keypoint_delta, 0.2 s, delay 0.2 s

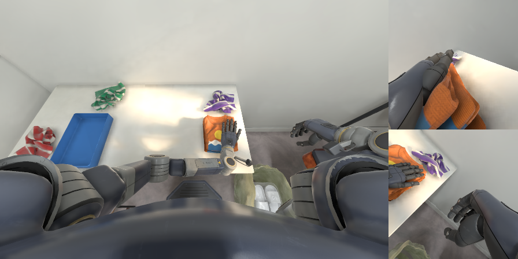R 404 467 206, 0 100 0, -17 0 98, 18, tips 15 30 124, 21 63 125, 4 63 125, -13 64 122, -28 66 109. L 208 705 319, 12 87 48, -21 50 -84, 30, tips 56 -104 74, 26 -144 97, 4 -153 102, -17 -145 98, -40 -123 85. Base. Head 0 62. Camera 730, 0 88 47, 100 0 0

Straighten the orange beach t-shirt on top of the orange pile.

R500500500501500495499500504t500500500i500501500m500501500r500500500l500500500 L499479499500501496502497504t500500501i500500500m500500500r500500500l500500500 B500500500
